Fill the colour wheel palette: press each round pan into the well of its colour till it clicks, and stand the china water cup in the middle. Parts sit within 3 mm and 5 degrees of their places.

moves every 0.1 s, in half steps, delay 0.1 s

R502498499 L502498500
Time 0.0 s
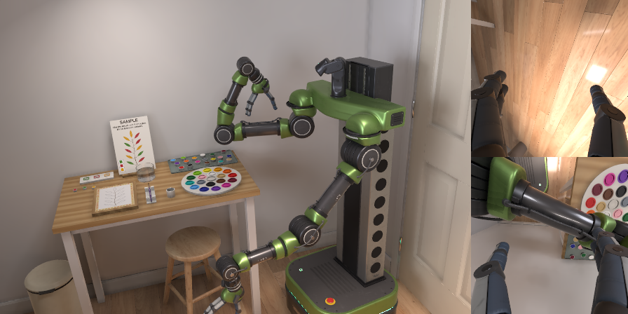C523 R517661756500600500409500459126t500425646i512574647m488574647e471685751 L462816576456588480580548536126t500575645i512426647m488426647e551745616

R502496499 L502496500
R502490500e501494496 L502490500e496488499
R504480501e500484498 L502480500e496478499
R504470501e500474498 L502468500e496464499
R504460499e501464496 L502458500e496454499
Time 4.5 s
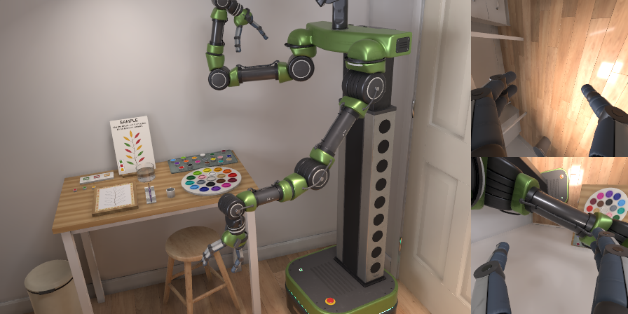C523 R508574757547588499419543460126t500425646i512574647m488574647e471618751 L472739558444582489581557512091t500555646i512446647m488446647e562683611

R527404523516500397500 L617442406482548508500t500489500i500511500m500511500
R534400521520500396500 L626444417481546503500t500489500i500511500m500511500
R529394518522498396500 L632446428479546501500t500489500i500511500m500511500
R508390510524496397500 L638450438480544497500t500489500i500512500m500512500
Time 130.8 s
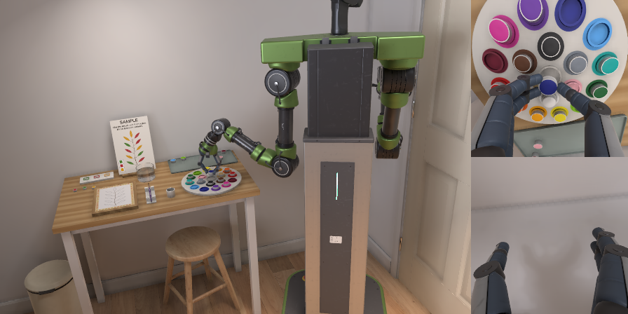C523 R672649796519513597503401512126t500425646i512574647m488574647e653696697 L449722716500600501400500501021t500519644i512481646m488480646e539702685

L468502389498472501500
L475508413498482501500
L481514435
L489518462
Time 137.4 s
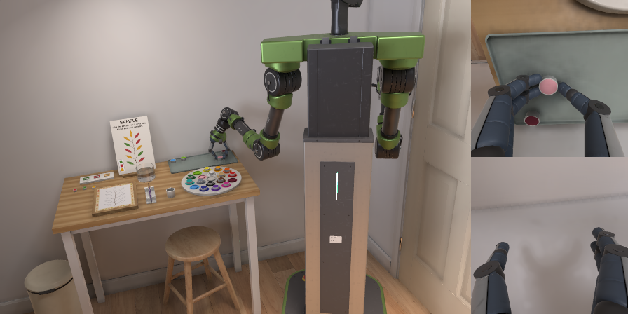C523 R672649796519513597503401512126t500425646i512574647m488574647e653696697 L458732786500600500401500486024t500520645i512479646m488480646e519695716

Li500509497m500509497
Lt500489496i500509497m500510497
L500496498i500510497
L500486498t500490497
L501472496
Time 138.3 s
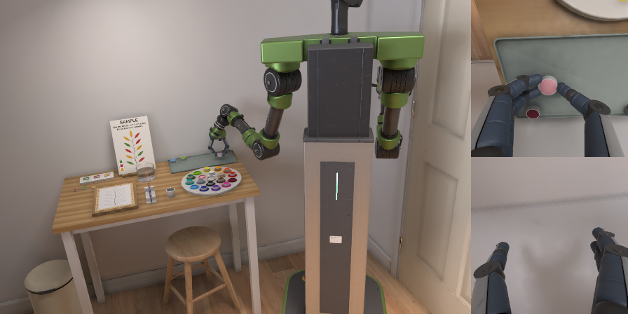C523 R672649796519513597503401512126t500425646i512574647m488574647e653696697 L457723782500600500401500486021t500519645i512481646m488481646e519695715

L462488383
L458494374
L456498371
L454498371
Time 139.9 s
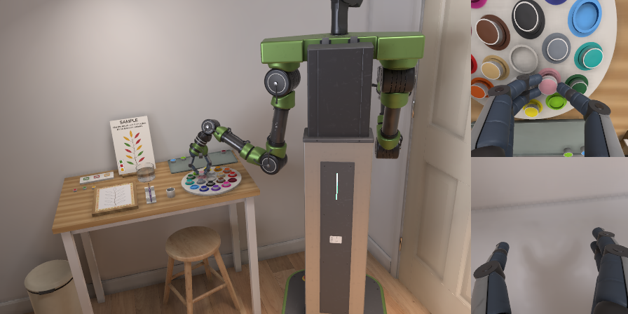C523 R672649796519513597503401512126t500425646i512574647m488574647e653696697 L438726728500600500401500486021t500519645i512481646m488481646e526701692

L500506500t500492498i500507498m500507498
L500516502t500497499i500502499m500502499
L500520502t500501500i500499500m500499500
L500518500t500502500i500498500m500498500
L500504498t500503500i500497500m500497500
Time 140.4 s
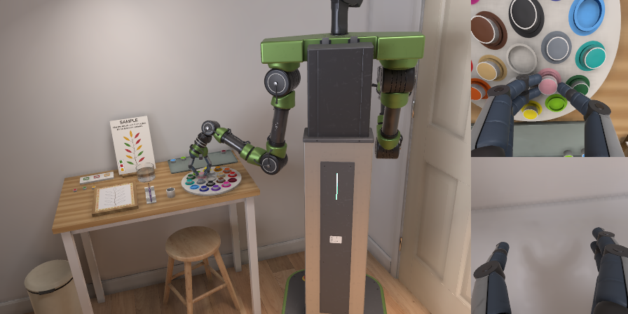C523 R672649796519513597503401512126t500425646i512574647m488574647e653696697 L438728729500600500401500486024t500521645i512479646m488479646e526701691

L501492496500500498500
L503478497501500494500m500499500
L509470498501500490500t500502500m500499500
L522474502501500488500i500499500
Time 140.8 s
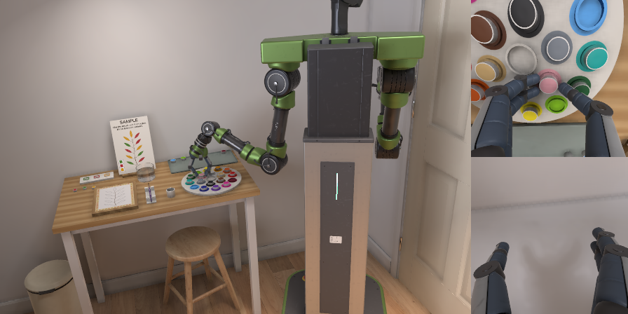C523 R672649796519513597503401512126t500425646i512574647m488574647e653696697 L438727729502600500401502486029t500523645i512477646m488477646e525701692

L536484503501500488500t500502500
L538498504502500490500m500499500
L531504502
L516512500
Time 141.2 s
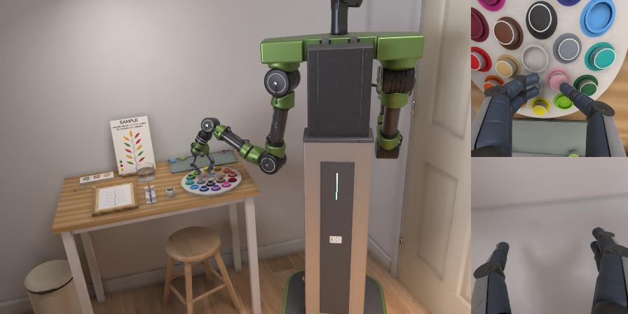C523 R672649796519513597503401512126t500425646i512574647m488574647e653696697 L444725730508600501401508486032t500525645i512476646m488476646e526701692

L507520498
L502530499
L503538497t500501501
L505540497t500503502
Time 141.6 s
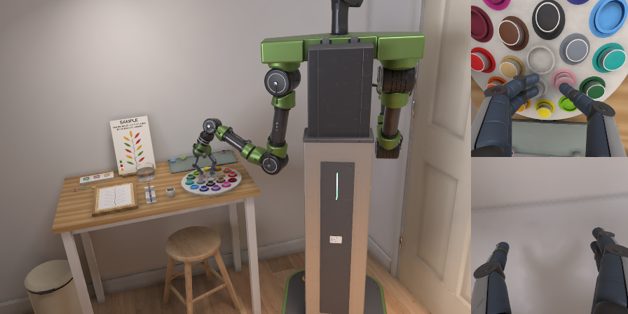C523 R672649796519512597503401512126t500425646i512574647m488574647e653696697 L444726730507600502401507486030t500523643i512476646m488476646e527701691

hold
Lt500506504
hold
Lt500507505
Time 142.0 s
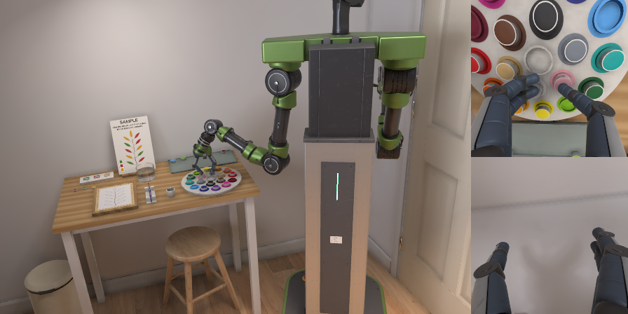C523 R673649796519513597503401512126t500425646i512574647m488574647e653696697 L444727729504600502401504486029t500522643i512476646m488476646e528701691

Lt500508505
L506522500t500518504i500492500m500492500
L506500500t500520504
L506482508t500521503
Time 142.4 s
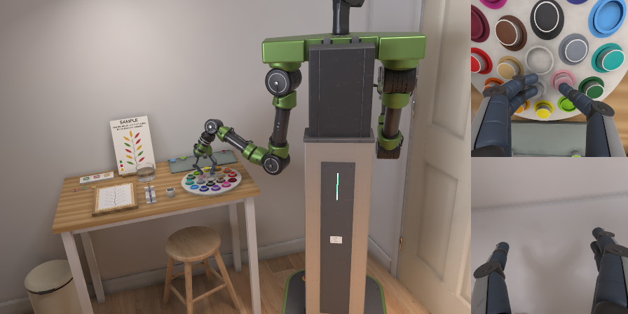C523 R673649796519513597503401512126t500425646i512574647m488574647e653696697 L445726730505600501401505486038t500526645i512471646m488471646e528702691

L505472522t500520503
L509472548501504496500t500514501
L518478575502508500500t500496499
L525488597501512504500t500490498
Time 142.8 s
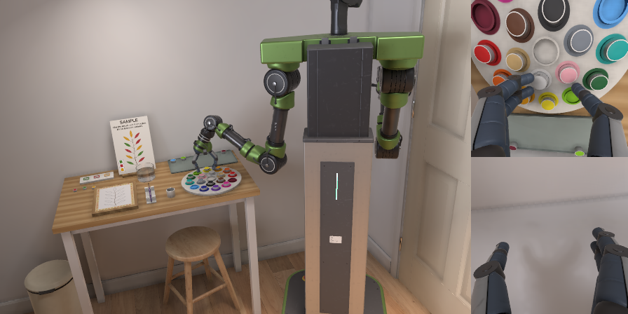C523 R672648796519512597502401512126t500425646i512574647m488574647e653696698 L446722736508600501401508488059t500544647i512468646m488468646e525701694

L529496613503512505500t500490498
L531498621503514505500t500494499
L530500625505514505500
L530498625505514505500
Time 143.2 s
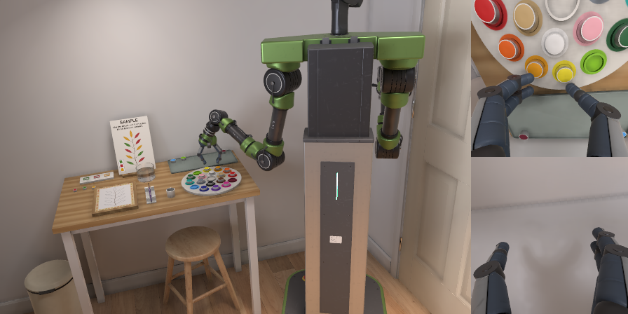C523 R672649796519513597503401512126t500425646i512574647m488574647e653696697 L451722756505600502400505496049t500534646i512468646m488468646e522700701

L530498625505514505500
L532498626505514505500
L532498626505514505500
L531498623505514505500
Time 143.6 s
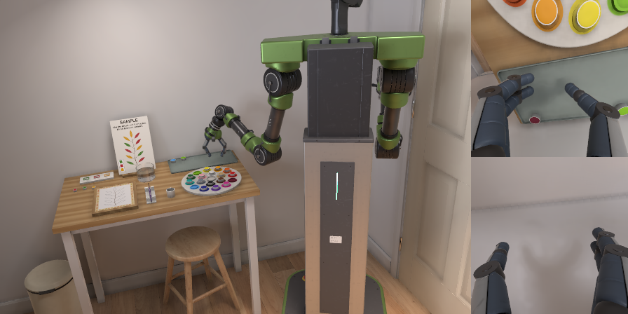C523 R672649796519513597503401512126t500425646i512574647m488574647e653696697 L456722778502600503400502504048t500533646i512468646m488468646e520697710

L531498623505514505500
L530500617505512505500
L526506608505512505500
L521516586505510503500
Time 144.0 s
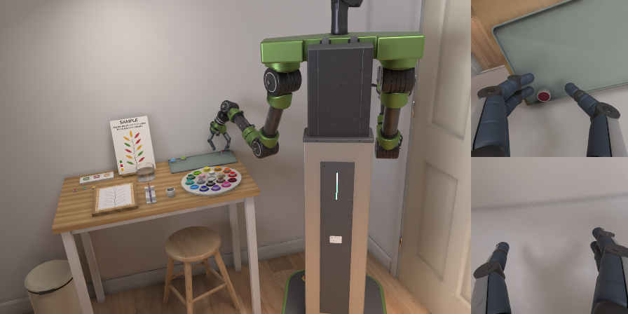C523 R672649796519513597503401512126t500425646i512574647m488574647e653696697 L460723799499600505401499511048t500533646i512468646m488468646e518693721

L516526560503506503500
L509528531
L505526514
L501516502
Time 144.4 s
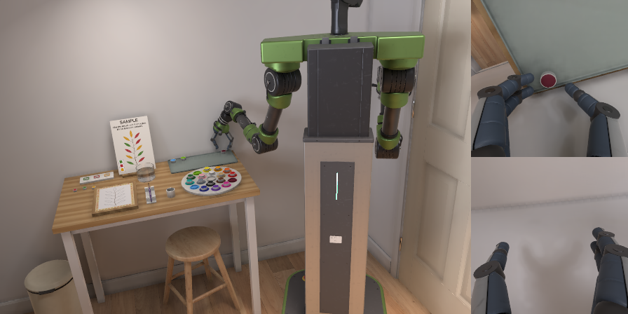C523 R672649796519513597503401512126t500425646i512574647m488574647e653696697 L462727807498600506401497514048t500533646i512468646m488468646e518691725

hold
hold
hold
hold
L501512496t500491500i500508501m500508501
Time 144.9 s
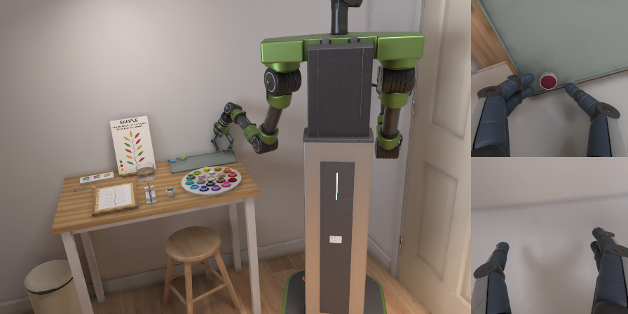C523 R672649796519513597503401512126t500425646i512574647m488574647e653696697 L462728807498600506401497514048t500533646i512468646m488468646e518691725

L501524496t500488500i500511501m500511501
L501526496t500488500i500512500m500512500
Lt500498499i500502499m500502499
Lt500493498i500505498m500505498
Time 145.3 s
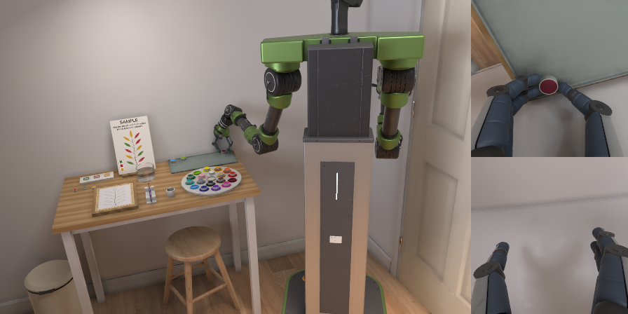C523 R672649796519513597503401512126t500425646i512574647m488574647e653696697 L462732807498600506401497514026t500522646i512479647m488478647e518691724

Lt500499500i500501500m500501500
Lt500494499i500505500m500505500
Lt500490497i500508498m500508498
Lt500487495i500510497m500510497
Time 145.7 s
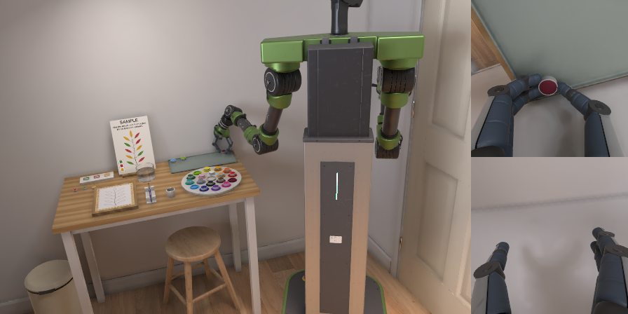C523 R672649796519513597503401512126t500425646i512574647m488574647e653696697 L462732807498600506401497514022t500519645i512480646m488480646e518691724

Lm500510497
Li500510497m500511497
L500496498
L500486498
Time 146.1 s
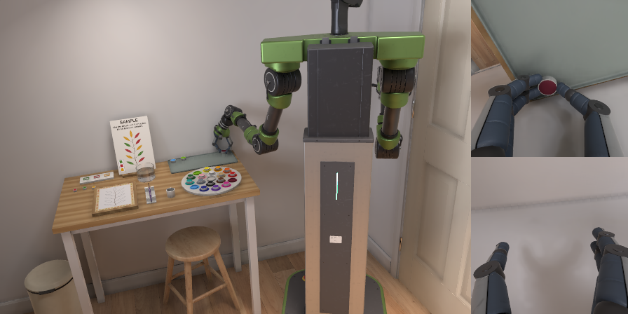C523 R672649796519513597503401512126t500425646i512574647m488574647e653696697 L462732807498600506401497514021t500518644i512480646m488480646e518691724

L501472496
L503452486
L505440470
L510450436500502500500
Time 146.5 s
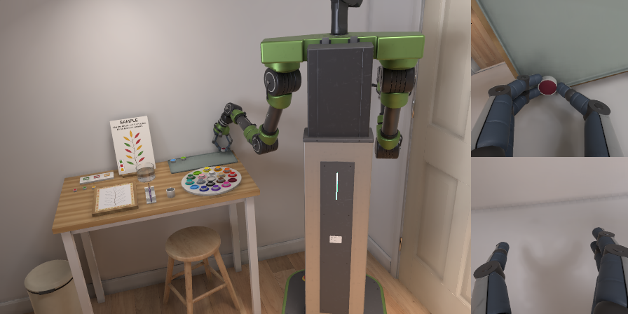C523 R672649796519513597503401512126t500425646i512574647m488574647e653696697 L462726805498600507401497514021t500518644i512480646m488480647e519692724

L514468404
L518486381
L520494371500502500500
L521498367
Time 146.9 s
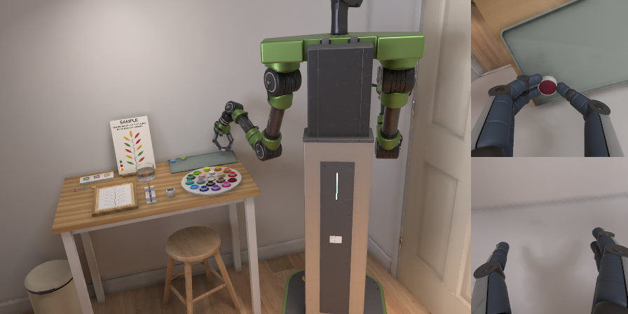C523 R672649796519512597503401512126t500425646i512574647m488574647e653696697 L465722788498600507401497515021t500518644i512480646m488480647e523697711

L521500367500502500500
L521500367
L521498367498502500500
L521498367498504500500
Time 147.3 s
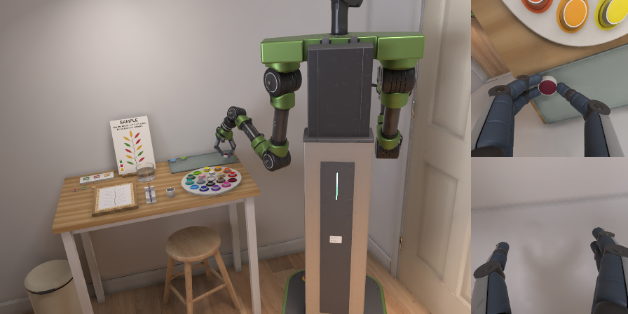C523 R672649796519513597503401512126t500425646i512574647m488574647e653696697 L468722766498600507401497516021t500518644i512480646m488480647e532702694

L519498367
L519500367
L519500369500502500500
L521500369
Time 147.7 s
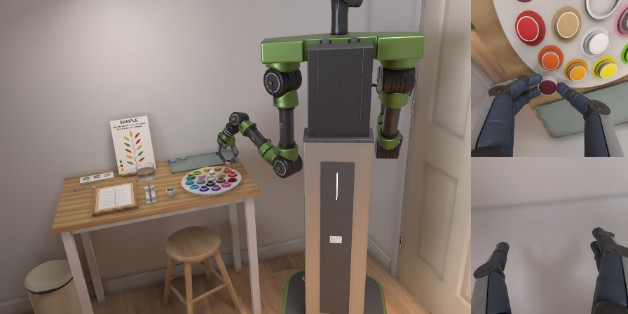C523 R672649796519512597503401512126t500425646i512574647m488574647e653696697 L472722743498600507402497518021t500518644i512480646m488480647e544702679

L521500369
L518500379498502500500
L517502391t500490497m500511496
L513508415
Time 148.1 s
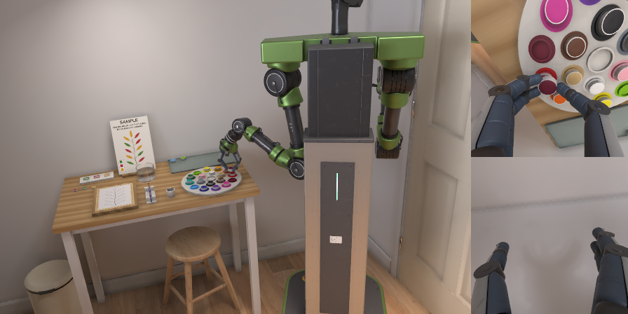C523 R672649796519512597503401512126t500425646i512574647m488574647e653696697 L475722723499600507402497519021t500518644i512481646m488480647e560699671

L510514436
L505518462
L501518482
hold
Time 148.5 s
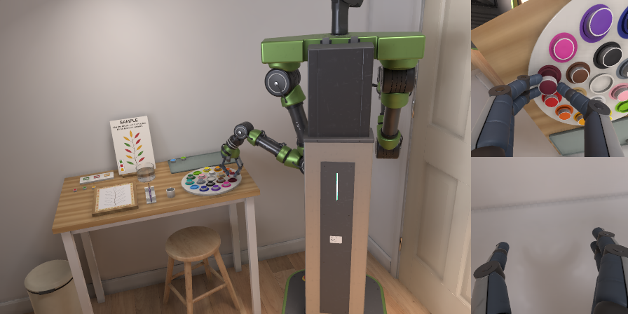C523 R672649796519513597503401512126t500425646i512574647m488574647e653696697 L477725715499600507402497519021t500519645i512481646m488480646e567696670

hold
hold
hold
L499510498t500492498i500507498m500508498
L498518500t500497499i500502499m500503499
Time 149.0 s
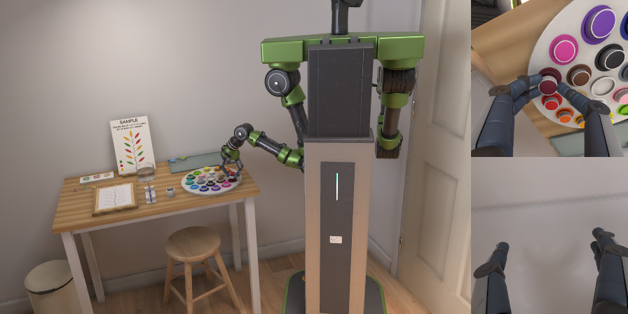C523 R672649796519513597503401512126t500425646i512574647m488574647e653696697 L476726715498600506402497519022t500519645i512481646m488480646e568696670

L498524500t500501500i500499500m500499500
L498520500t500502500i500498500m500498500
L500506498t500503500i500497500m500497500
L500492498499500498500i500497500m500497500
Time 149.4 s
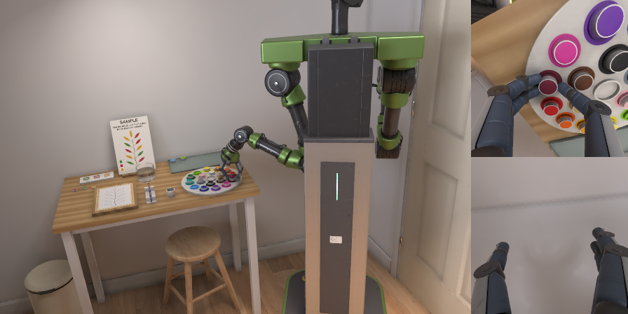C523 R672649796519513597503401512126t500425646i512574647m488574647e653696697 L476729715499600506402497519026t500522645i512479646m488478646e568696670

L502478499496500493500
L507470498491500487500t500502500
L520474495487500484500t500502500i500499500
L533484492487500486500
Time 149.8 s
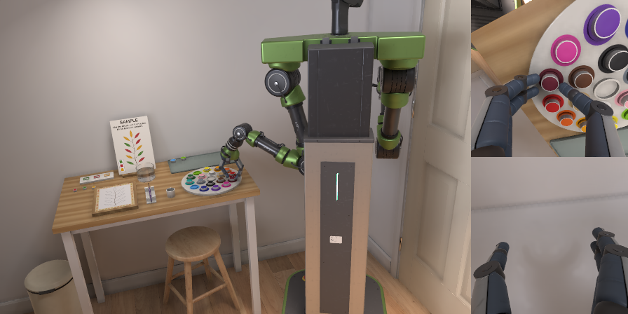C523 R672649796519513597503401512126t500425646i512574647m488574647e653696697 L478725714504600502402504519031t500524645i512476646m488476647e564698671

L535498492t500501500i500499500
L529506493497500495500
L516514496
L507520498
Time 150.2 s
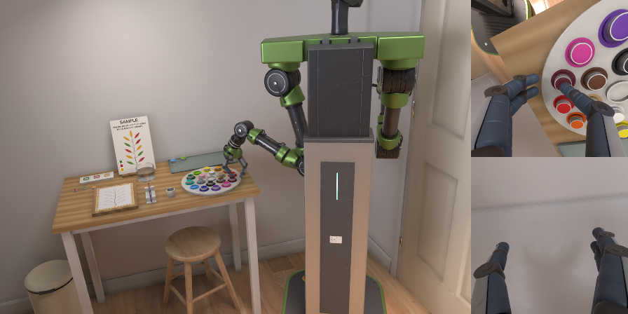C523 R672649796519513597503401512126t500425646i512574647m488574647e653696697 L483726714508600499402508519032t500525645i512476646m488476647e565697669

L502530499
L502540499t500501501
L503542497
L505538497t500504503
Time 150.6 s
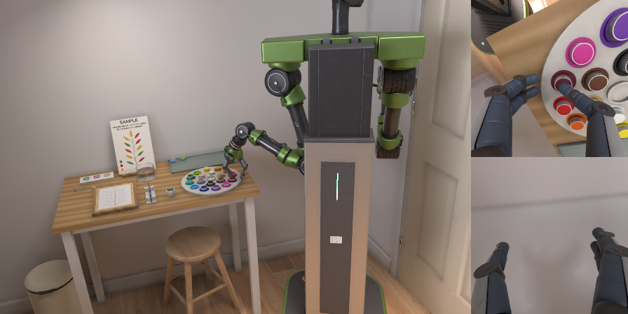C523 R673649796519512597503401512126t500425646i512574647m488574647e653696697 L482727714505600500402505519029t500522643i512476646m488476647e566696668

hold
Lt500506504
Lt500507505
Lt500508505
L509524496t500518505i500492500m500492500
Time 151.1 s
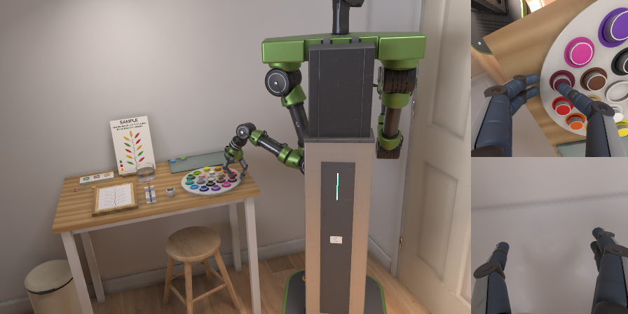C523 R673649796519512597503401512126t500425646i512574647m488574647e653696697 L482727714503600500402503519029t500521643i512476646m488476647e567696667

L509500496t500520504
L499484504t500522504i500494500
L481474518t500520503
L457472539t500514501
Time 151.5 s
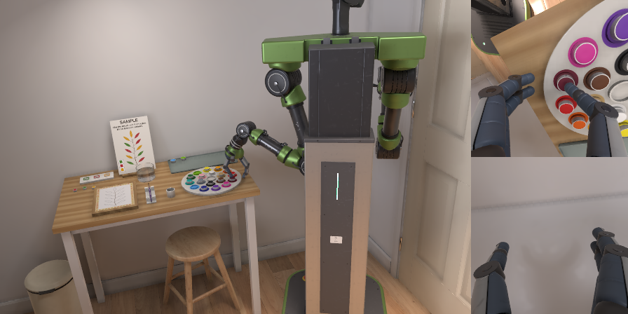C523 R672649796519513597503401512126t500425646i512574647m488574647e653696698 L482725715507600499402507519056t500541648i512468647m488468647e564697669

L437480560500500498500t500497499
L422490579502498500500t500490498
L411496591503498503500t500490498
L407498596503498503500t500494499
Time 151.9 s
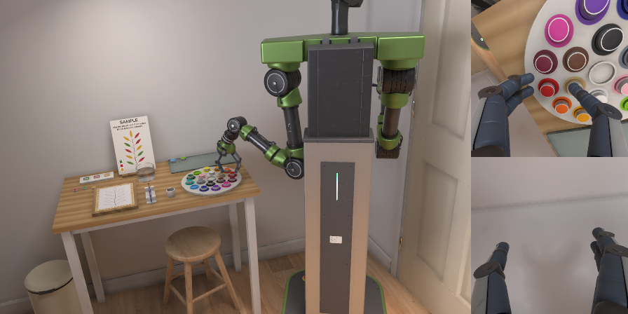C523 R672649796519512597503401512126t500425646i512574647m488574647e653696698 L470722726507600499402507518051t500536646i512468647m488468647e547702678

L405498598505498505500
L405498600505498505500
L405498598505496505500
L405498598505496505500
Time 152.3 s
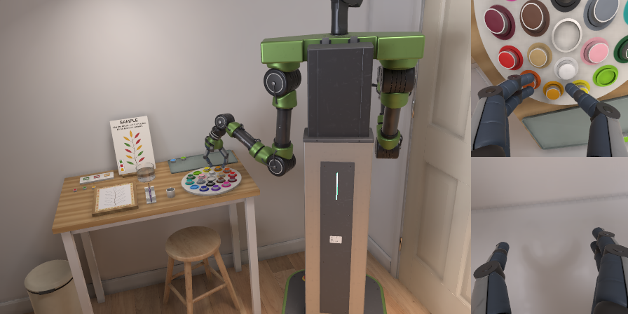C523 R672649796519513597503401512126t500425646i512574647m488574647e653696698 L454722743505600501402505517049t500534646i512468647m488468647e530702691

L405498598
L405498598505498505500
L405498598505498505500
L405498598505496505500
